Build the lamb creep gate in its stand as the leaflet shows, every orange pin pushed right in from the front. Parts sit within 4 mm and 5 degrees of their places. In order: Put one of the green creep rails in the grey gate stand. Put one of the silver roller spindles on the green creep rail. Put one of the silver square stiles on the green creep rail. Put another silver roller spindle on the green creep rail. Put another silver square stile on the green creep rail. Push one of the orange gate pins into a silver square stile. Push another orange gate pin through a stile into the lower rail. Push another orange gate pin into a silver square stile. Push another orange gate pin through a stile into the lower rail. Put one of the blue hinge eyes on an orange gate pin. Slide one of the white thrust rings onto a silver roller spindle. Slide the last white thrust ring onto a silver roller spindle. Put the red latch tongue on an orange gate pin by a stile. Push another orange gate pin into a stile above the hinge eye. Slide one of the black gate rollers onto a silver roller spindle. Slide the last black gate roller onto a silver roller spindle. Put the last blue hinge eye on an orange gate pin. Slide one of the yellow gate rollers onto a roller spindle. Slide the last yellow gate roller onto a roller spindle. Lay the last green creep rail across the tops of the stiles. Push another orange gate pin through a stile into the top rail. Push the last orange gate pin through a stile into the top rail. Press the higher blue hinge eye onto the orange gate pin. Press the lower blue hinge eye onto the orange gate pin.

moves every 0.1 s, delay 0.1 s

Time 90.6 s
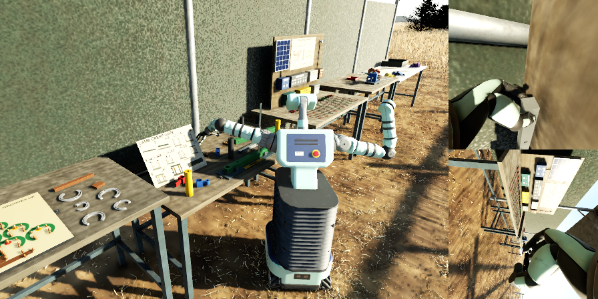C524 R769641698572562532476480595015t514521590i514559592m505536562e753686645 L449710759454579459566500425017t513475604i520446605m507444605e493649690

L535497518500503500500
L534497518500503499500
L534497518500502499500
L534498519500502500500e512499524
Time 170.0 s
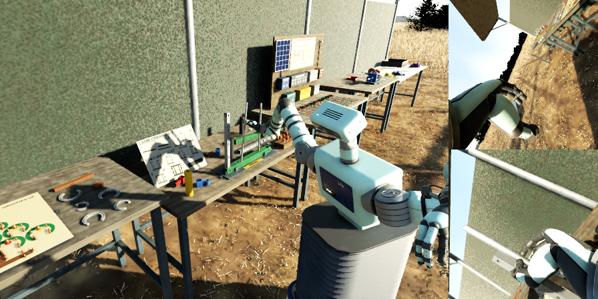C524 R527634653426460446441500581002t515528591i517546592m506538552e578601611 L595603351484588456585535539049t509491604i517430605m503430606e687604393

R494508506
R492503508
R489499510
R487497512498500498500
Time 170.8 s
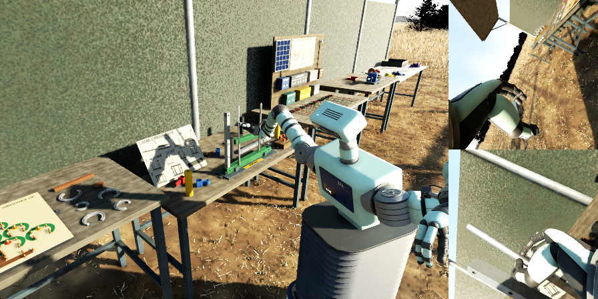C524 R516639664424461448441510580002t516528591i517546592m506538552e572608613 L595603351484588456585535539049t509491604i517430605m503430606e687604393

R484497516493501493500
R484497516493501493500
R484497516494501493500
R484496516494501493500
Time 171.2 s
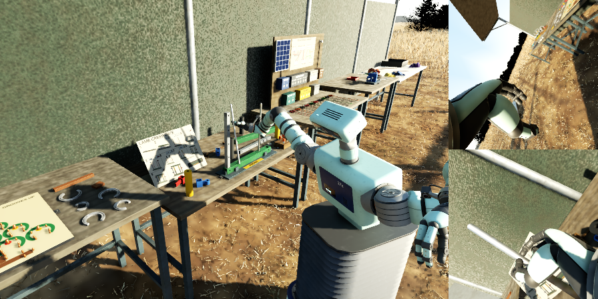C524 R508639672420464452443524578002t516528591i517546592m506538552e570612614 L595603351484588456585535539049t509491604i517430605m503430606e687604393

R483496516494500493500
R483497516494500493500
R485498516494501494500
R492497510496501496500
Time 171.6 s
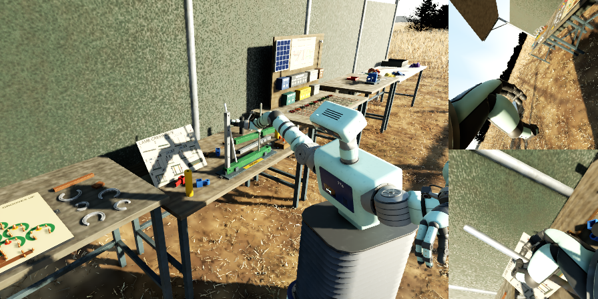C524 R500639679416469455446537575002t515528591i517546592m506538552e568619615 L595603351484588456585535539049t509491604i517430605m503430606e687604393

hold
hold
hold
R501497499t504511495i501488492
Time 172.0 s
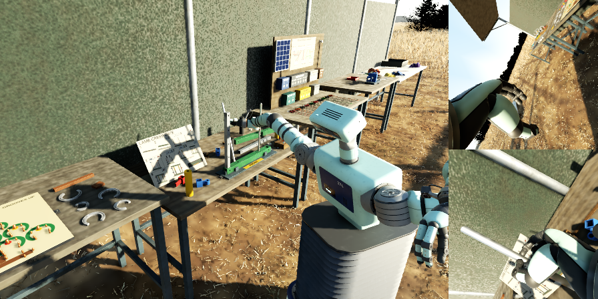C524 R498639681415469456447540575002t515528591i517546592m506538552e568620616 L595603351484588456585535539049t509491604i517430605m503430606e687604393

hold
R501495499
R502490499
R503485498
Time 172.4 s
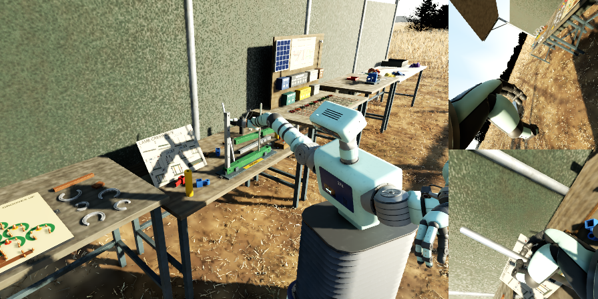C524 R498638681415469456447540575002t515528591i516546592m506538552e568619615 L595603352484588456585535539049t509491604i517430605m503430606e687604393

R505482496501500501500
R510482492502500502500
R515486487503500504500
R519488483505500505500
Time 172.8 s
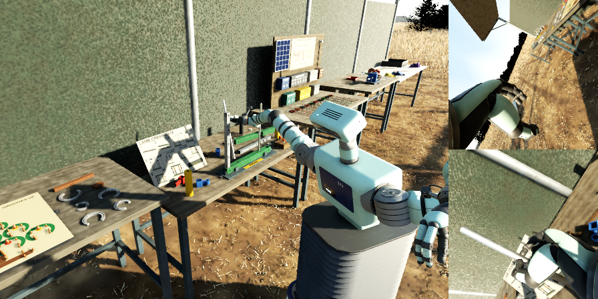C524 R501632679416468456446537576002t515528591i516546592m506538552e570611613 L595603351484588456585535539049t509491604i517430605m503430606e687604393

R520489481506500506500
R521490481506499506500e513482495
R521491481505499506500
R521491481505499506500
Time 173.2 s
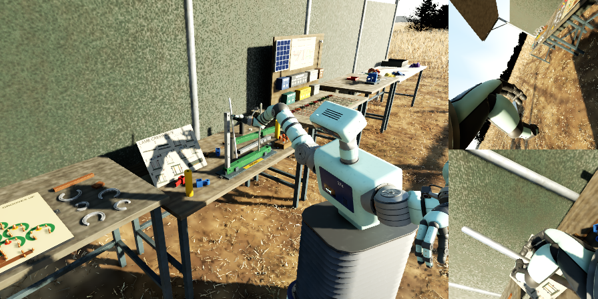C524 R509628670419465453444526579002t515528591i516546592m506538552e576602611 L595603351484588456585535539049t509491604i517430605m503430606e687605393

R521490481506499506500
R521490481506499506500
R521490481506500506500
R521490481505500506500
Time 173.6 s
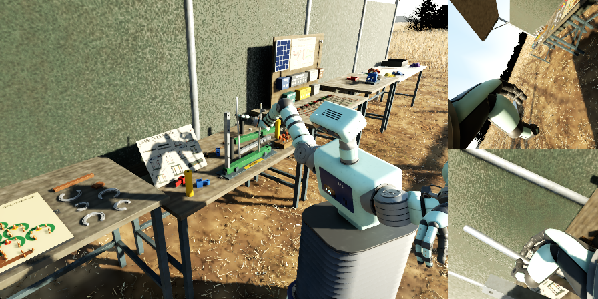C524 R518625662422462450442514580002t516528591i516546592m506538552e581596608 L595603351484588456585535539049t509491604i517430605m503430606e687604393

R521490481505499506500
R519493483505499505500
R515498487505499504500
R509503492
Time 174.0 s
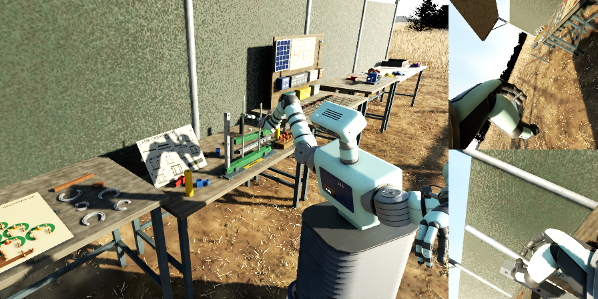C524 R526622654425460448442503581002t516528591i516546592m506538552e586592607 L595603351484588456585535539049t509491604i517430605m503430606e687604393

R504505496501499501500
R502504499
R501501500
hold
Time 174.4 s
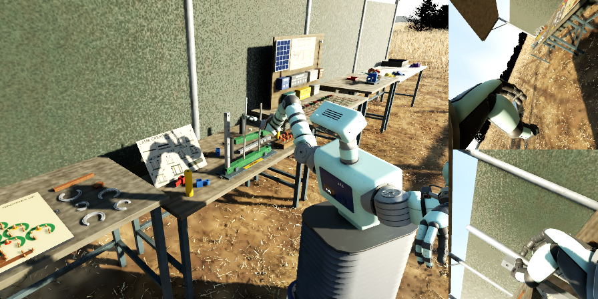C524 R528625653426459446441501581002t516528591i516546592m506538552e586593608 L595603351484588456585535539049t509491604i517430605m503430606e687604393

hold
R501508500
R500518501
R499521502
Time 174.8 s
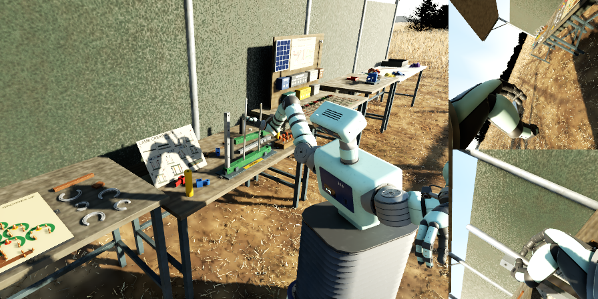C524 R528628653426459446441501581002t516528591i516546592m506538552e584597610 L595603351484588456585535539049t509491604i517430605m503430606e687604393

R498520502
R496515503
R494508506
R492503509501501500500
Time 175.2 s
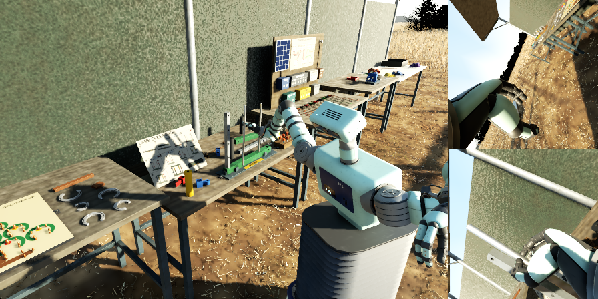C524 R525637655426459446441501581002t516528591i516546592m506538552e581603613 L595603352484588456585535539049t509491604i517430605m503430606e687604393

R489499510500501500500
R487498512498500498500
R485497514496500496500
R484497516494501494500
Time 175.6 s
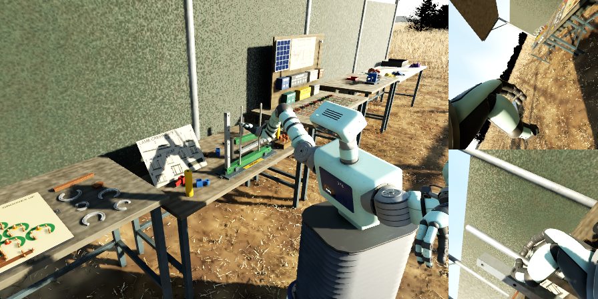C524 R520638660425460447441503580002t516528591i516546592m506538552e577607614 L595603351484588456585535539049t509491604i517430605m503430606e687605393

R484497516494501493500
R484497516494500493500
R484497516493500493500
R483497516493501493500
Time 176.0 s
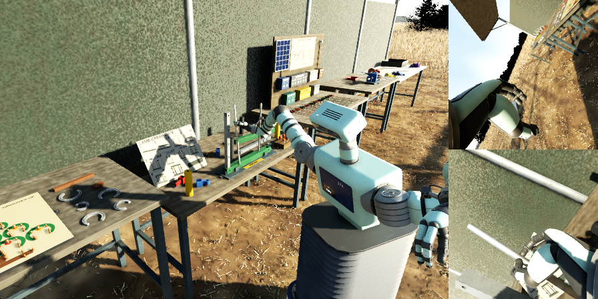C524 R512638668422463450441517579002t517528591i516546592m506538552e573610614 L595603351484588456585535539049t509491604i517430605m503430606e687605393

R484497516494501493500
R484497516494501493500
R484497517494501493500
R483497517493501493500
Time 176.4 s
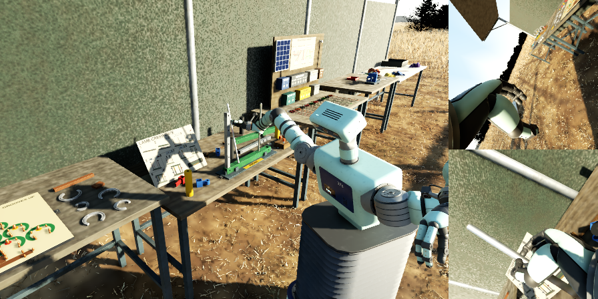C524 R504638676418467454444530577002t516528591i516546592m506538552e570615615 L595603351484588456585535539049t509491604i517430605m503430606e687605393

R485497515494501493500
R491497509496501496500
hold
hold
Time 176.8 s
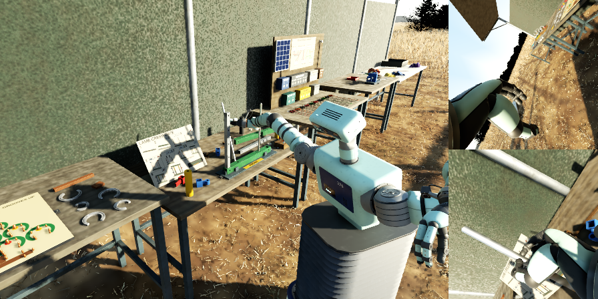C524 R498639681415469457447540575002t516528591i516546592m506538552e567620615 L595603352484588456585535539049t509491604i517430605m503430606e687605393

hold
R502496499
Rt502511495
R501494499
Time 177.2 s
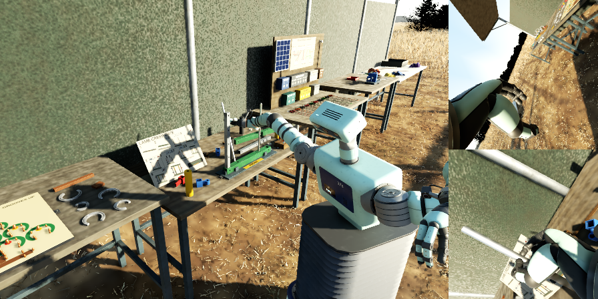C524 R498638681415469457448540575002t516528591i516546592m506538552e567620615 L595603351484588456585535539049t509491604i517430605m503430606e687605393

R501490499
R503486498
R506482496501500500500
R510482492502500502500
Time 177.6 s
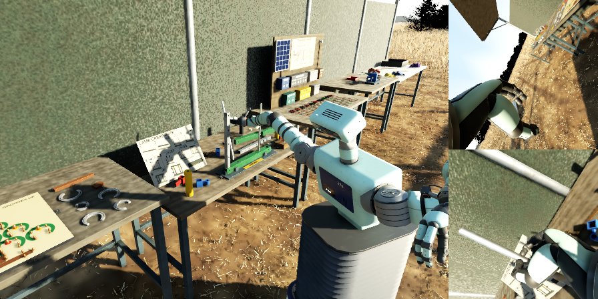C524 R498635681415469457448540575002t515528591i516546592m506538552e569615615 L595603352484588456585535539049t509491604i517430605m503430606e687605393

R515486487504499504500
R519489483505499505500
R521490481505500506500
R521490481506500506500
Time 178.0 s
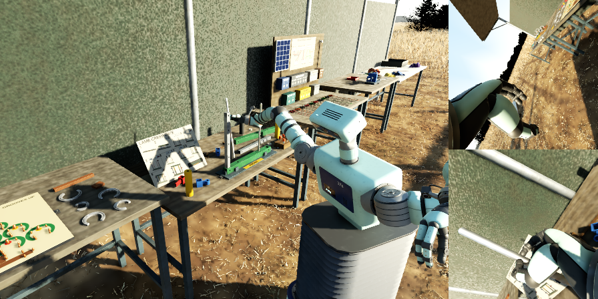C524 R505630675417467455445532577002t515528591i516546592m506538552e575605612 L595603351484588456585535539049t509491604i517430605m503430606e687605393

R521490481506499506500
R521491481505499506500e517486497
R521491481506499506500
R522491481506499506500
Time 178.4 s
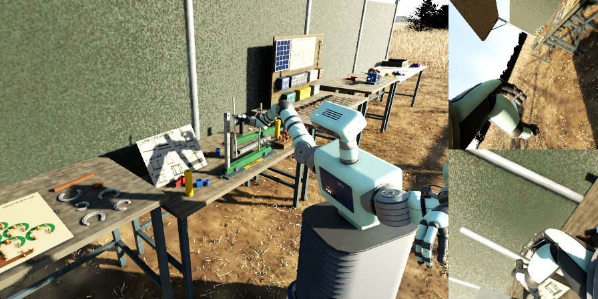C524 R513626666420463452443520580002t515528591i516546592m506538552e582599611 L595603351484588456585535539049t509491604i517430605m503430606e687604393

R522491481506500506500
R521491481506500506500
R521491481506499506500
R519493483505499505500
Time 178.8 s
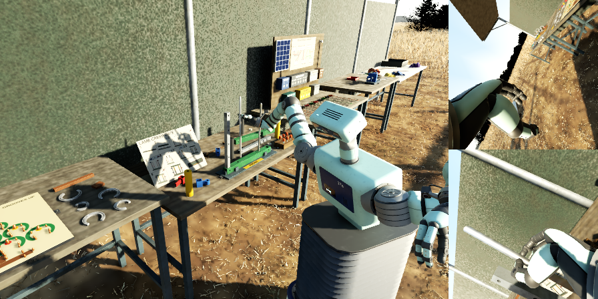C524 R522623658423461449442508581002t516528591i516546592m506538552e589594608 L595603351484588456585535539049t509491604i517430605m503430606e687604393

R515498487504499504500
R510503492
R505505497501500501500
R502504499
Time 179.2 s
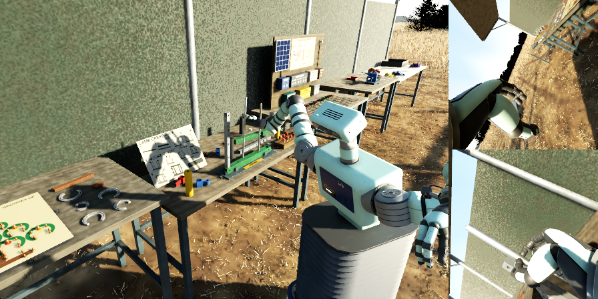C524 R528624653426460447441501581002t516528591i516546592m506538552e591593608 L595603351484588456585535539049t509491604i517430605m503430606e687604393

hold
hold
R501498499
hold
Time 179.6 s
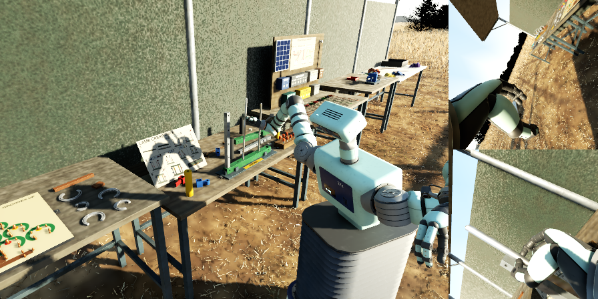C524 R528625653426460447442501581002t516528591i516546592m506538552e591594609 L595603351484588456585535539049t509491604i517430605m503430606e687604393

R501503500
R500513500
R499519501501499500500
R499520502
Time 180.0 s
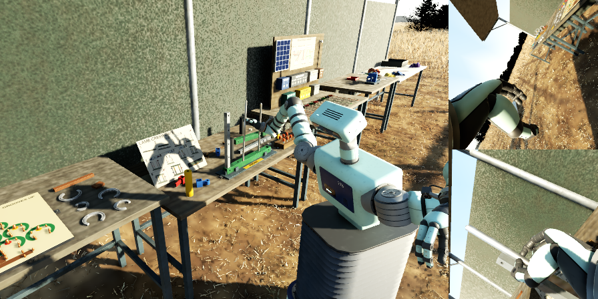C524 R527631653426460446441500581002t516528591i516546592m506538552e589598611 L595603351484588456585535539049t509491604i517430605m503430606e687604393

R497517503
R495511505
R492506507
R490501509
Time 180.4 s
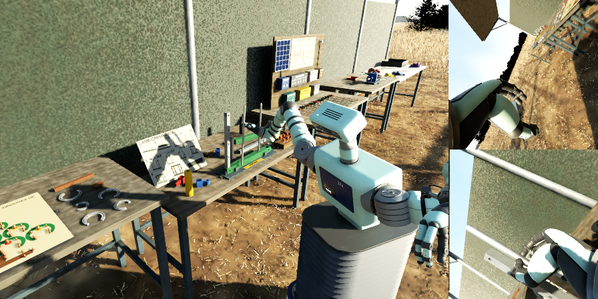C524 R524638656426460445441500580002t516528591i516546592m506538552e584604614 L595603351484588456585535539049t509491604i517430605m503430606e687604393

R488498511498500499500
R486498514496500497500
R485497515495501495500
R484497515494501494500
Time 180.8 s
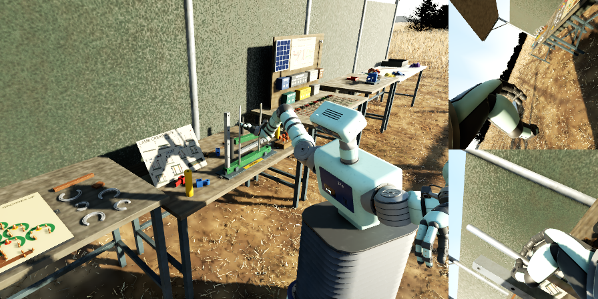C524 R518638662425461447441507580002t516528591i516546592m506538552e579607615 L595603351484588456585535539049t509491604i517430605m503430606e687604393

R484497516494500493500
R484497516494501493500
R484497516494501493500
R484497516494501493500
